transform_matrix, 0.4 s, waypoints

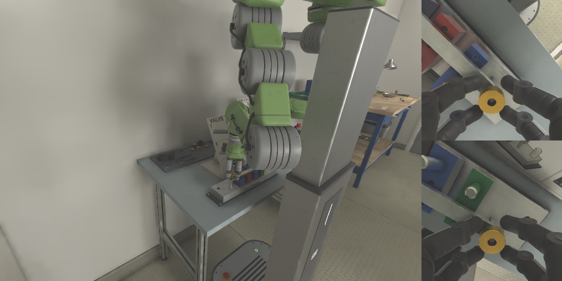R 142 -63 98, 0 0 -100, 55 -83 0, 17, tips 18 -16 147, 18 17 146, -18 17 147, -18 -17 147. L 145 153 99, 0 0 -100, -70 71 0, 17, tips 19 16 147, 18 -17 147, -18 -17 146, -18 17 147. Base. Camera -329 688 551, 69 -60 -40, -64 -77 4
right matrix: 0.835 0.551 0.003 0.142 0.551 -0.835 -0.001 -0.063 0.002 0.003 -1.000 0.098; gripper: 0.017; thumb: 0.018 -0.016 0.147; index: 0.018 0.017 0.146; middle: -0.018 0.017 0.147; ring: -0.018 -0.017 0.147
left matrix: -0.711 -0.704 0.002 0.145 -0.704 0.711 0.000 0.153 -0.002 -0.001 -1.000 0.099; gripper: 0.017; thumb: 0.019 0.016 0.147; index: 0.018 -0.017 0.147; middle: -0.018 -0.017 0.146; ring: -0.018 0.017 0.147
base: 0.000 0.000 0.000

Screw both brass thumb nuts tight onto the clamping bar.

right matrix: 0.841 0.541 0.002 0.143 0.541 -0.841 -0.002 -0.062 0.001 0.003 -1.000 0.099; gripper: 0.003; thumb: 0.018 -0.008 0.147; index: 0.018 0.009 0.146; middle: -0.018 0.009 0.147; ring: -0.018 -0.008 0.147
left matrix: -0.712 -0.702 0.002 0.145 -0.702 0.712 0.000 0.154 -0.001 -0.001 -1.000 0.099; gripper: 0.002; thumb: 0.019 0.006 0.147; index: 0.018 -0.009 0.147; middle: -0.018 -0.009 0.147; ring: -0.018 0.009 0.147
